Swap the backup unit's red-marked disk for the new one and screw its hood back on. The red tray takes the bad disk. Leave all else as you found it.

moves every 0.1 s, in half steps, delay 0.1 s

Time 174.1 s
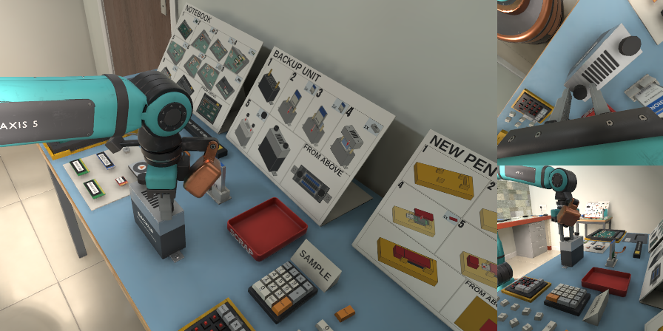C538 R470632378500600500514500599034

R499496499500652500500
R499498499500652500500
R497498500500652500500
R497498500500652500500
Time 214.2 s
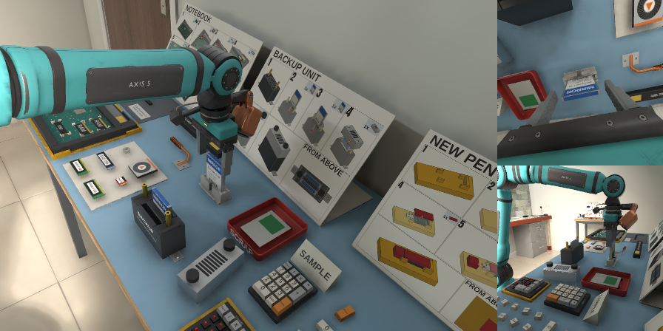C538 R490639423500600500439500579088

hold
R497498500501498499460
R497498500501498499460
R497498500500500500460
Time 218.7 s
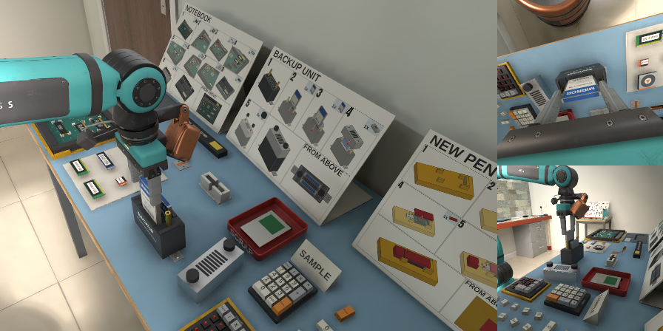C538 R459630385500600500439500579069

R499562499
R499548499
R499536499
R499524499
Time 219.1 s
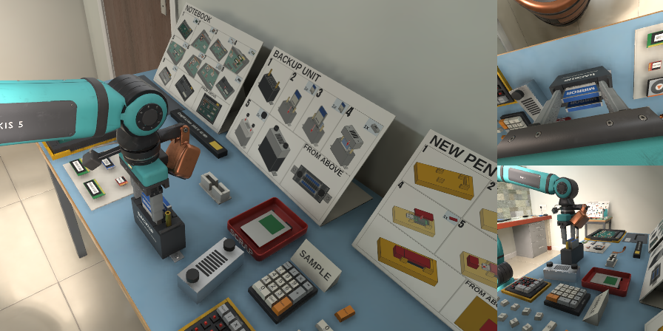C538 R459639385500600500439500579069

R499520499
R499522499
hold
hold
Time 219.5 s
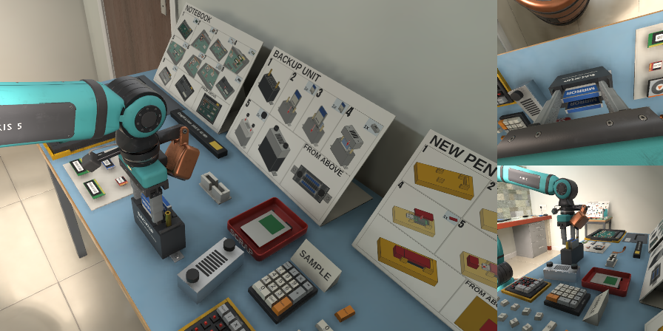C538 R459639385501600500439500579069

R499512499
R499504499
R499498499
R499494499
R499492499
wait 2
R499494499500500500511
hold
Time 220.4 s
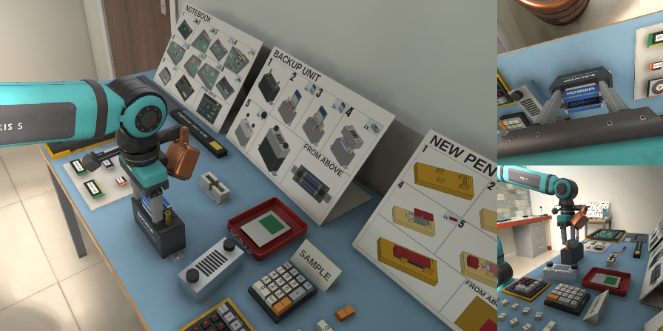C538 R459639385500600500439500579069

hold
R499496499
hold
hold
R499484499
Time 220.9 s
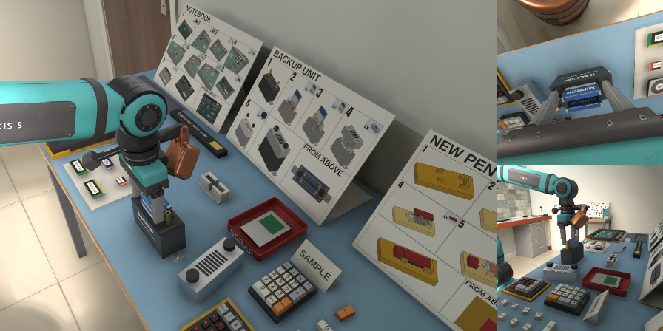C538 R459638385500600500439500579080

R499468499
R504444496
R514430488500498500500
R533436476500494500500
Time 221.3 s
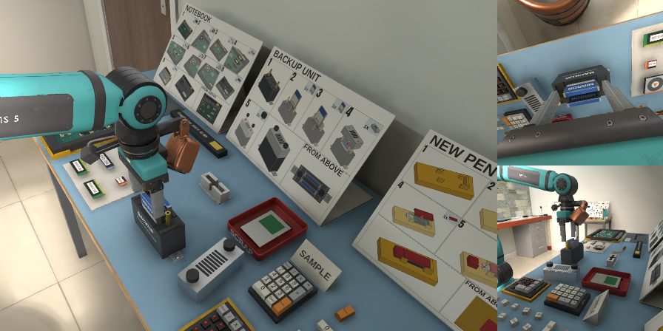C538 R460632384500600500438500579080

R552456463500492500500
R577488448500488500500
R593514436500486500500
R604534427500484500500
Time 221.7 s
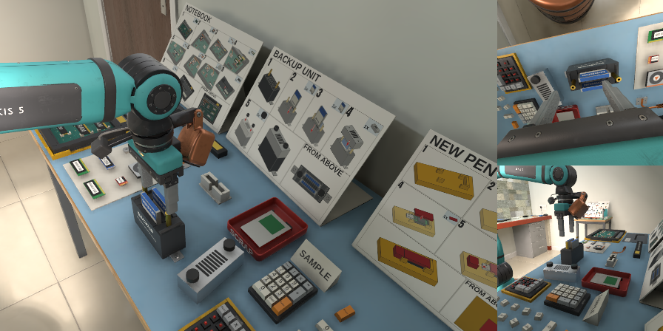C538 R470628378500600500434500575080

R607542424500484500500
R600548428499484499500
R589552437499486499500
R567556453499490499500
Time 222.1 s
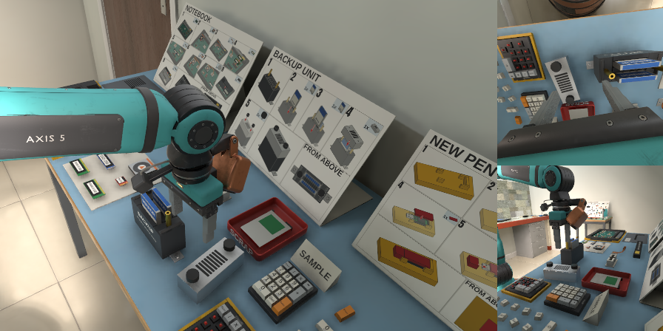C538 R485634368499600500428499570080

R546556467
R523548480
R509536490500498497500
R501520496
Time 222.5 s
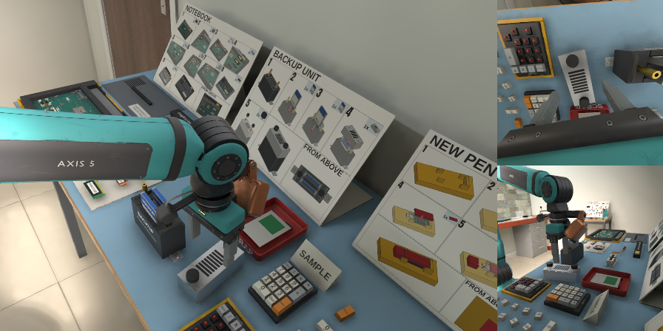C538 R493643363499600500426499567080

hold
hold
R497498500500500500500
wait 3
R499504499
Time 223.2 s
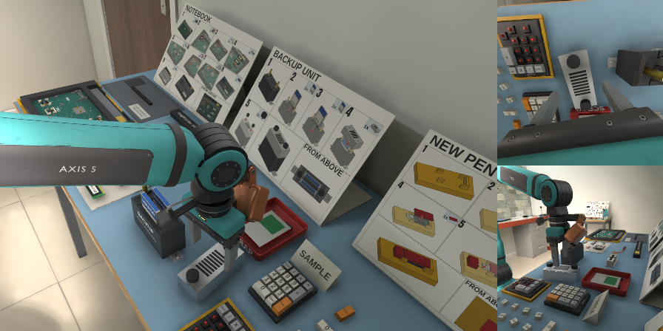C538 R493645362500600500426500567080

R499514499
R499532499
R497546500
R499552501
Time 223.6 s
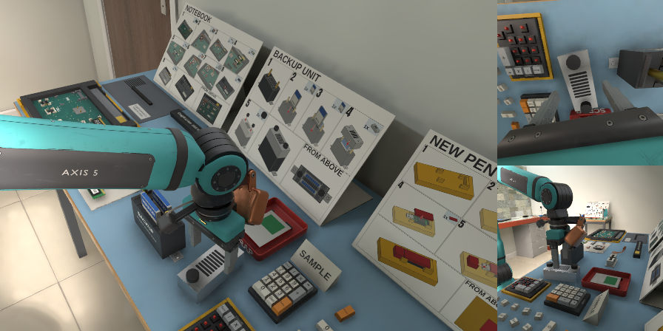C538 R493649362500600500426500567080

R499550501
R497538500
R497524500
R497510500
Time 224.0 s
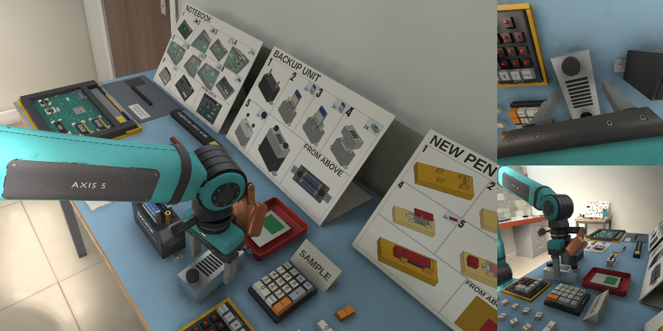C538 R493656363500600500426500567080

hold
hold
R499498499500500500460
R499498499500500500460
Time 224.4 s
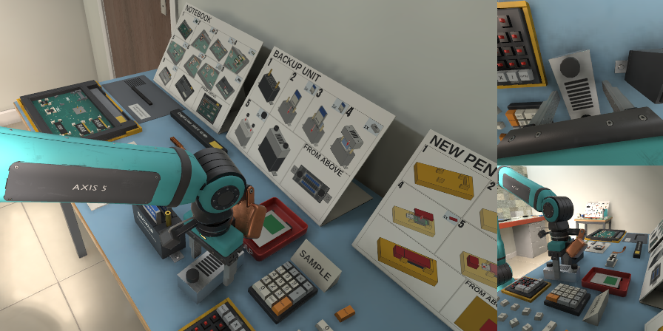C538 R493657363500600500426500567080

R499498499500500500460
R497498500500500500460
R497498500500500500490
R497498500500500500490
R499498499500500500490
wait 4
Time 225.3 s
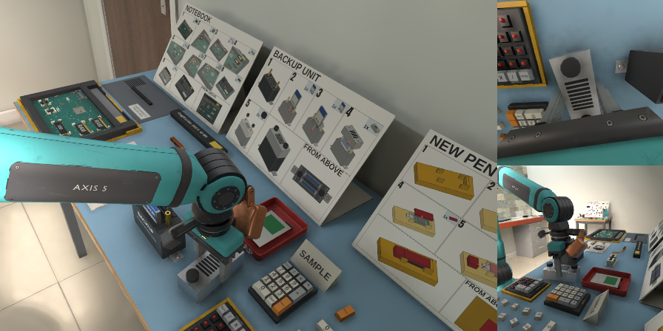C538 R493657363500600500426500567055

R497484500
R497466500
R494436500500498500500
R493408502500494500500
R485392508500484500500
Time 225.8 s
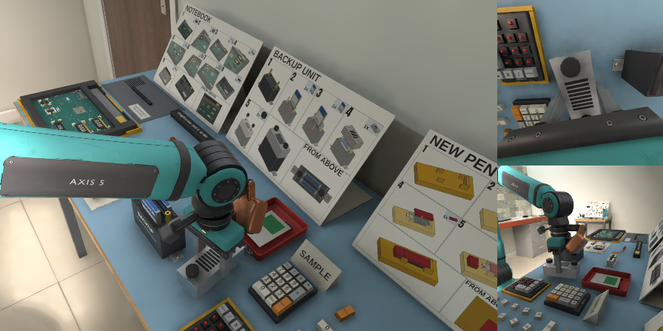C538 R493650363500600500425500566055

R475390518500470500500
R461400532500452500500
R447410544500434500500
R431426556500412500500
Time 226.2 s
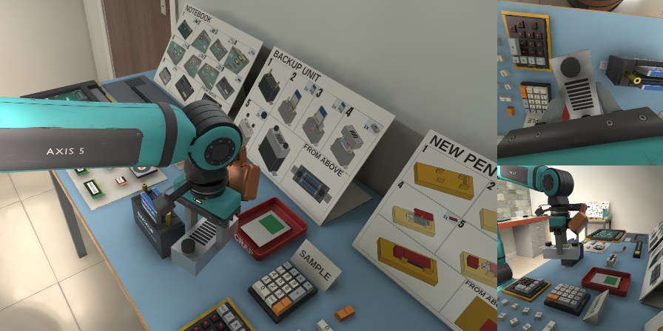C538 R488634367500600500412500548055

R418438566500396500500
R407448573501384501500
R406456577501378501500
R412468571501386501500
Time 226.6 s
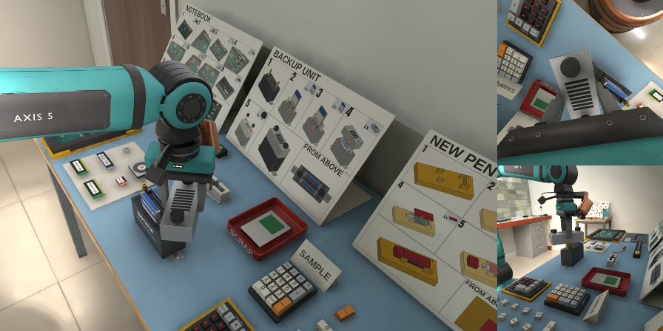C538 R477626376500600500400500499055

R421478563501400501500
R437496548501422501500
R455508535501444501500
R473516521500466500500
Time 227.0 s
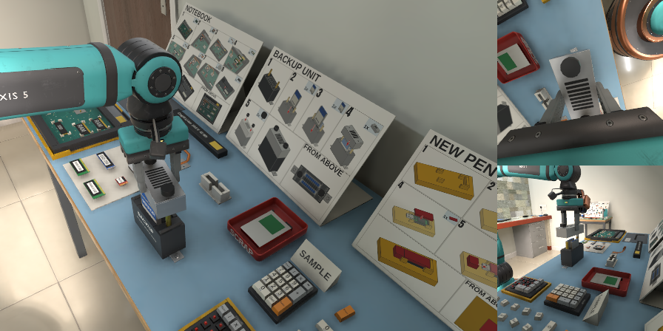C538 R464623386500600500417500445055

R486516509
R493512505
hold
R497500500
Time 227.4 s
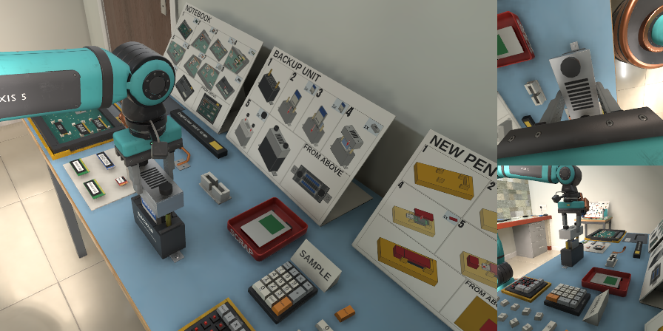C538 R463626388500600500421500439055

hold
hold
R499504499
R499512499
R499526499
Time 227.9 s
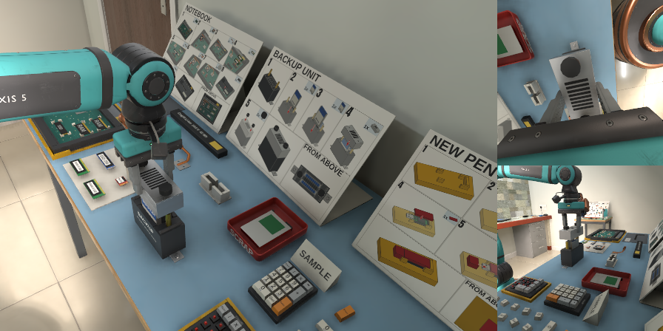C538 R462627388500600500421500439055

R499536499
R499542499
R499542499
R499532499
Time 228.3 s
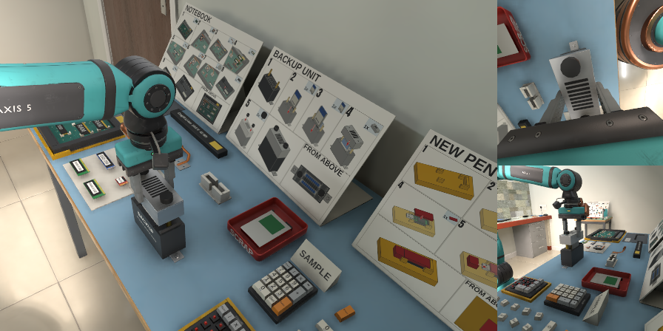C538 R463632388500600500421500439055

R499522499
R499514499
R499508499
hold
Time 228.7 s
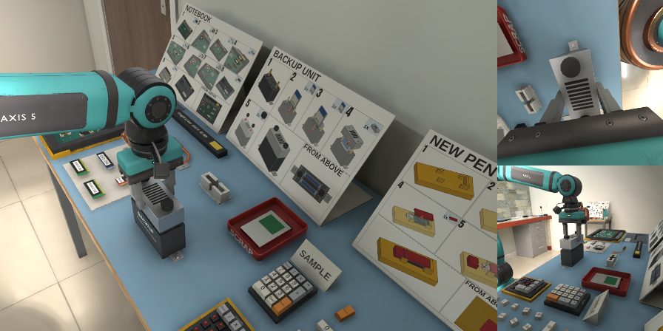C538 R463637388500600500421500439055

R499500499
R499500499
R499500499
R499500499
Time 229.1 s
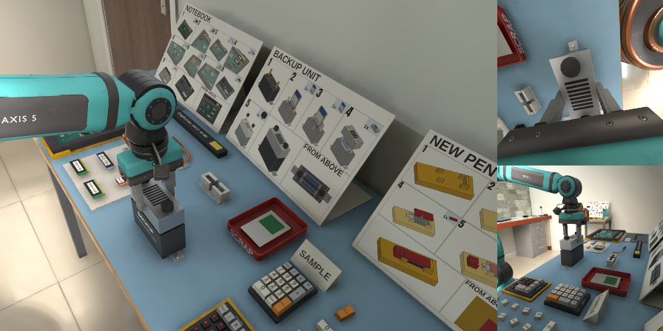C538 R463637388500600500421500439055

R499502499
R499504499
R499508499
hold
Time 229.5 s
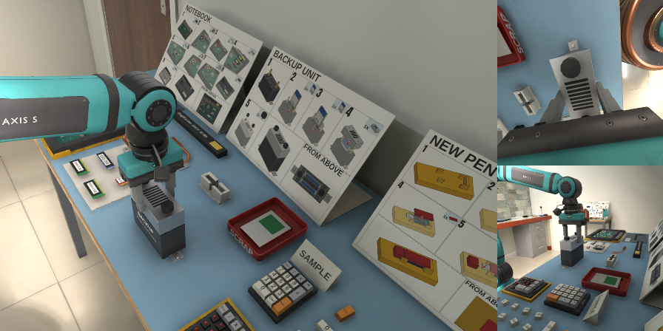C538 R463638388500600500421500439055

hold
hold
R497502500500500500516
hold
hold
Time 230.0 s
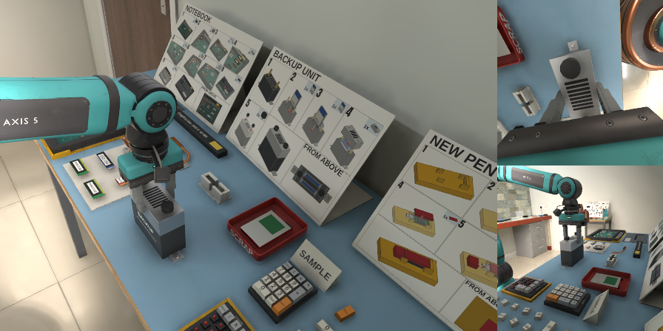C538 R463639388500600500421500439069

R499498499
hold
hold
R499482499500498500500
R497466500500494500497
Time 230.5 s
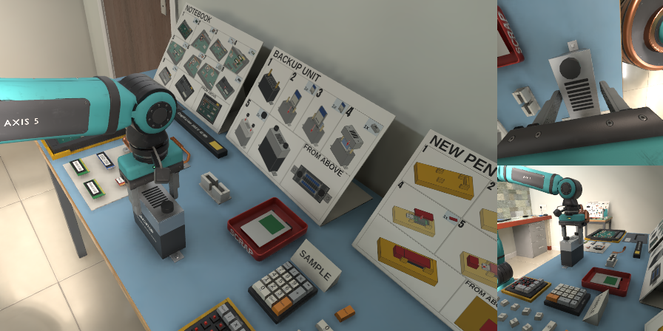C538 R463639388500600500421500439071

R494444503500478500500
R489434509500458500493
R484438518500428500500
R479450524500400500493
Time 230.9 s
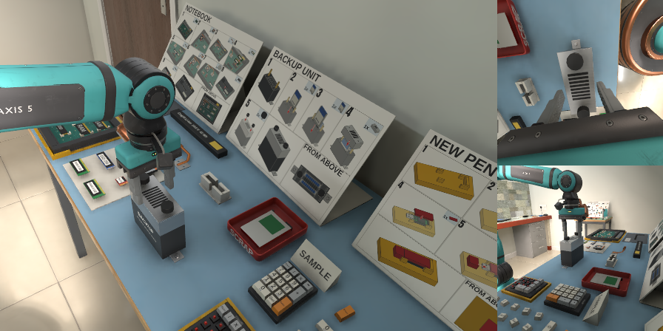C538 R461630389500600500434500425061

R476460530500380500500
R473468532500370500492
R472472534500370500500
R475478531500376500500
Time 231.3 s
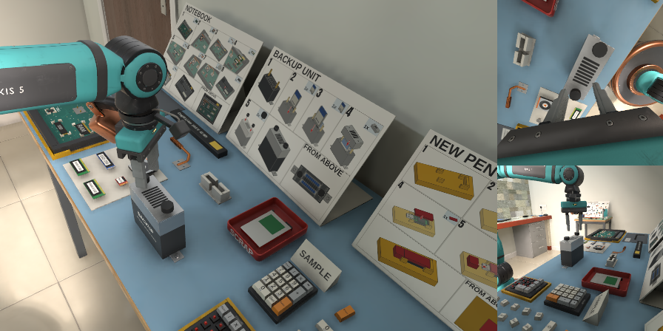C538 R458625393500600500487500401046

R479492524500404500500
R487504515500436500500
R492510506501466501500
hold
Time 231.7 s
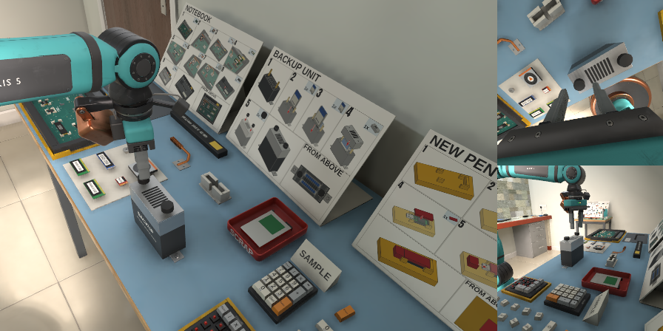C538 R455624397501600500537500407046

hold
R499498499500500500500
R499498499
hold
R499502499
R499508499
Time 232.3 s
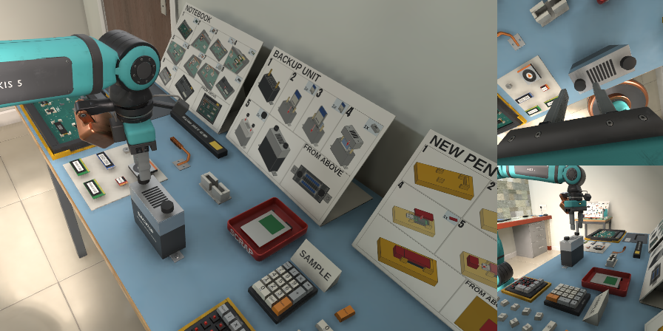C538 R455625397500600500541500409046

R499520499500500500494
R499534499
R499540499
R499536499
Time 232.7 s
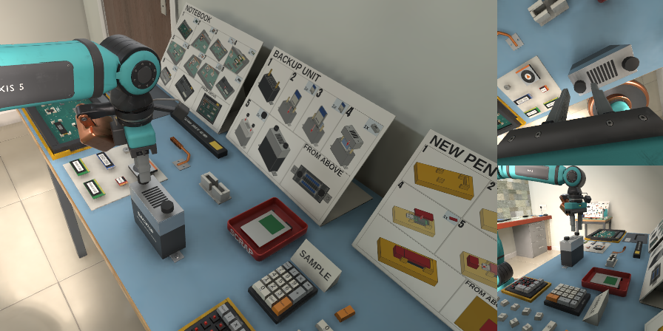C538 R455628397500600500541500409040

R499524499
hold
hold
hold
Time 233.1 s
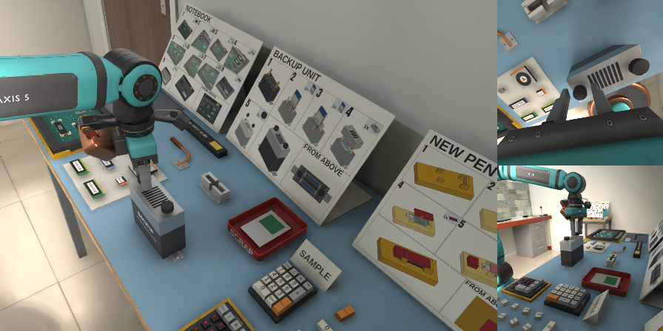C538 R455632397500600500541500409040

R499498499500500500460
hold
hold
hold
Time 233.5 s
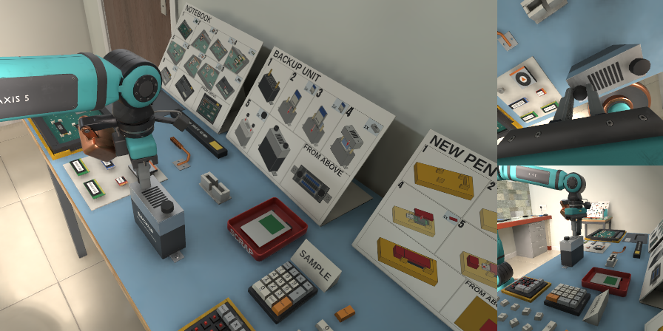C538 R455633397500600500541500409024

hold
hold
R499498499500546500500
R499498499500592500500
R499498499500632500500
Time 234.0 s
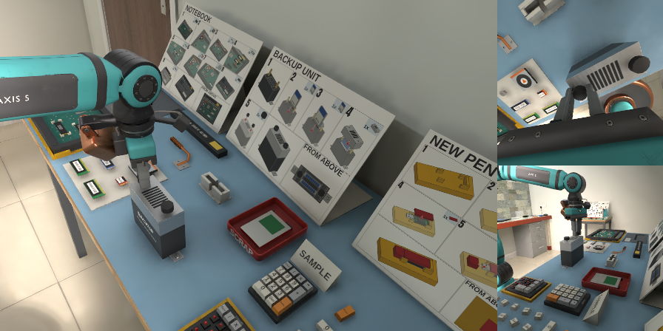C538 R455633397500600500523500403023

R499498499500646500500
R499498499500650500500
R499498499500652500500
R499498499500652500500
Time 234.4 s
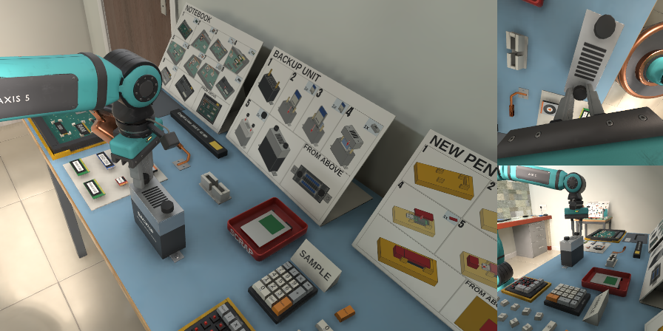C538 R455633397500600500445500416023

R499498499500652500500
R499498499500652500500
R499498499500652500500
R499498499500652500500
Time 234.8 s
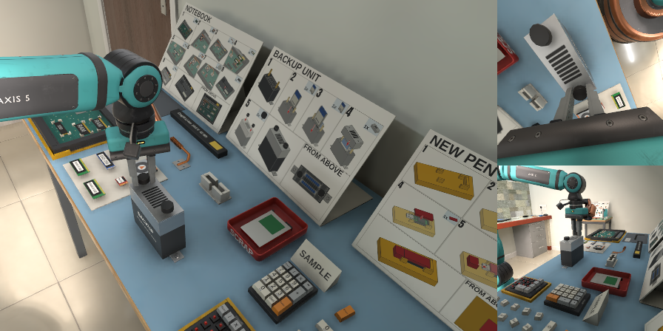C538 R455633398500600500401500485023

R499498499500652500500
R499498499500652500500
R499498499500652500500
R499496499500652500500
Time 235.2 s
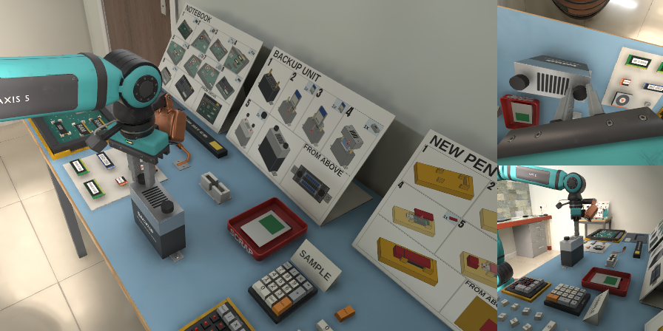C538 R455633398500600500416500555023

R499496499500652500500
R499496499500652500500
R499496499500652500500
R499496499500652500500
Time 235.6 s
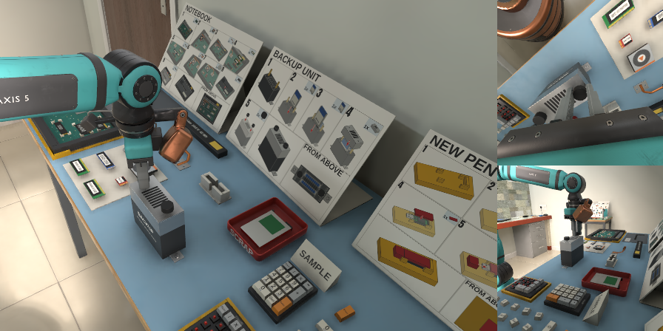C538 R455633397500600500495500600023

R499496499500652500500
R499496499500652500500
R499496499500652500500
R499496499500652500500
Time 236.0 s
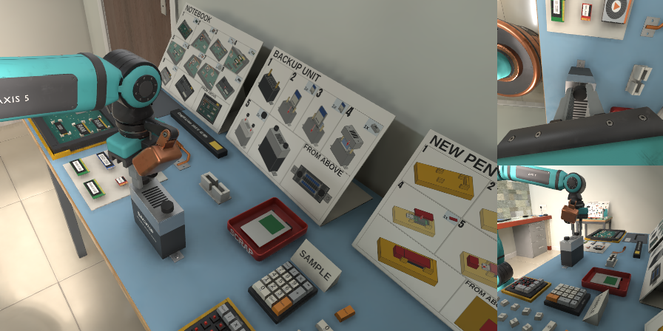C538 R455633397500600500563500578023

R499496499500652500500
R499496499500652500500
R499496499500644500500
R499496499501606501500
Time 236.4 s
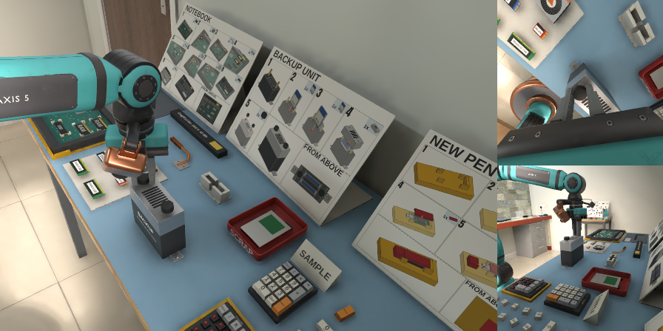C538 R455633397500600500600500505023

hold
R499496499500524500500
hold
hold
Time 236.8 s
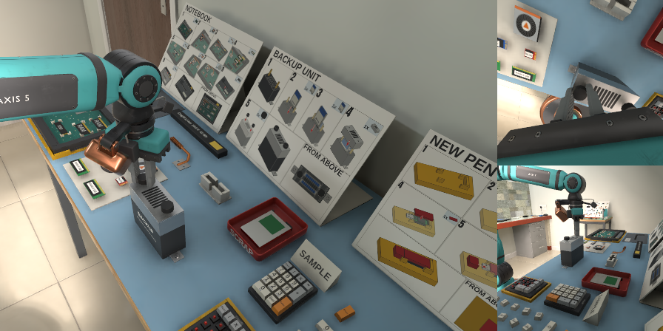C538 R455633397500600500595500470023

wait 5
R499494499
hold
hold
R499494499500454500511
R499494499500408500500
R499496499500368500500
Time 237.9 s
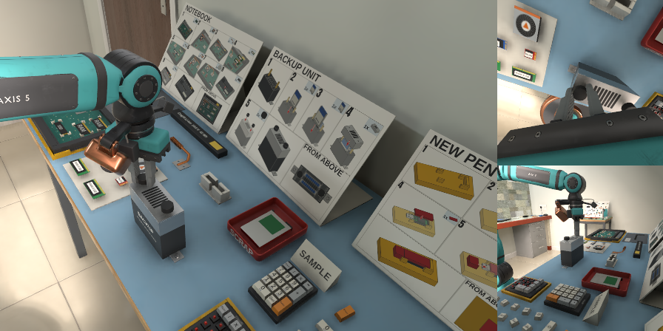C538 R455632397500600500598500479034

R499498499500354500500
R499500499500350500500
R499498499500348500500
R499498499500348500500
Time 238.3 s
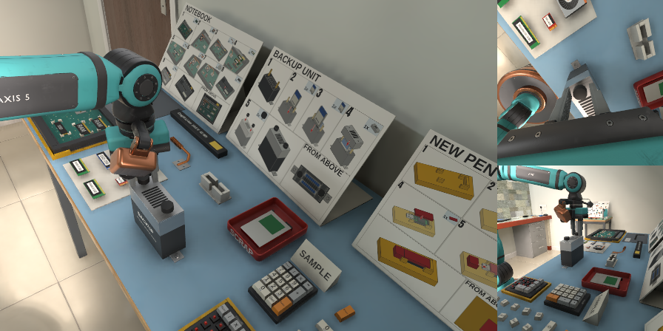C538 R455632397500600500589500546034

R499498499500348500500
R499498499500348500500
R499498499501348501500
R499498499501348501500
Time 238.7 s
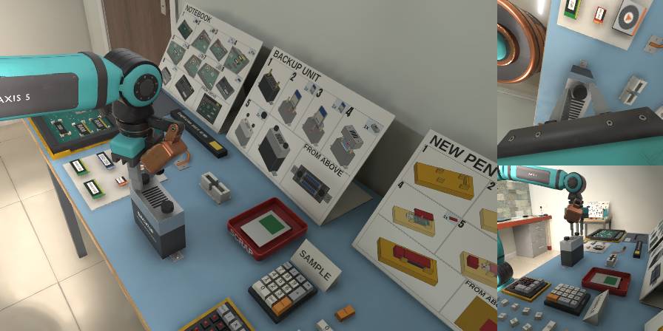C538 R455632397500600499526501597034

R499498499503348500500
R499498499501348499500
R499498499501348499500
R499496499500348500500
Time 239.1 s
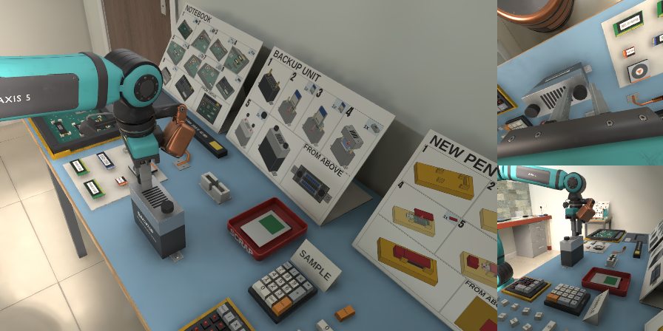C538 R455632397500600500437500577034

R499498499500348500500
R499498499500348500500
R499498499501348501500
R499498499501348501500
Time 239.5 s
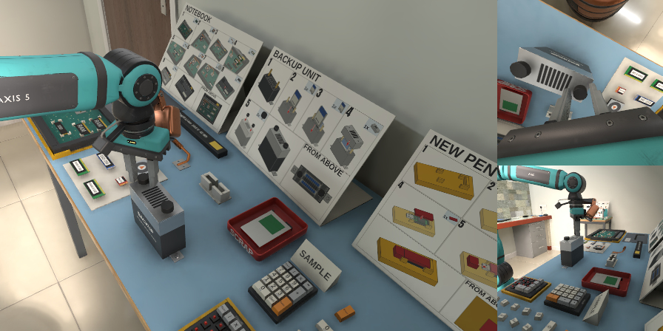C538 R455632397500600500401500515034

R499498499501348501500
R499498499500348500500
R499496499500348500500
R499496499500348500500
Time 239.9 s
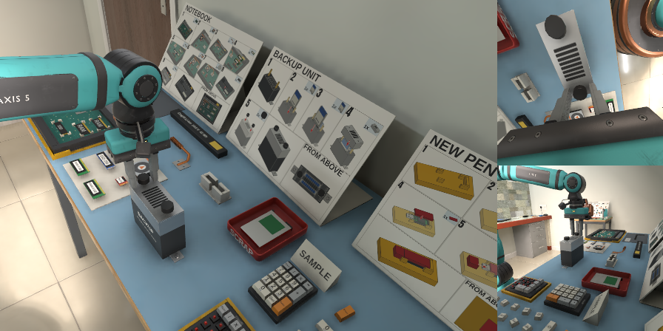C538 R455632397500600500430500429034

R499498499500348500500
R499498499500348500500
R499498499500356500500
R499498499500394500500
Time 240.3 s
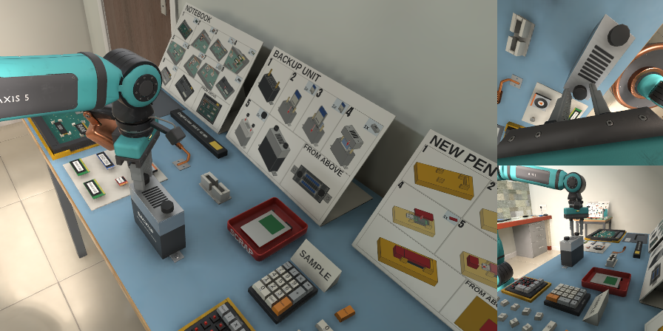C538 R455632397500600500495500400034

hold
hold
R500498500500494500466
hold
